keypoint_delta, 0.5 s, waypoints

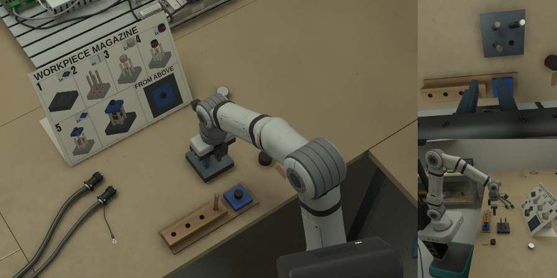R 42 1557 958, 0 100 0, 83 0 56, 28. Camera 1702, 2 84 55, 100 -2 0

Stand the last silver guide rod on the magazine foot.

R512512418497499495504499500
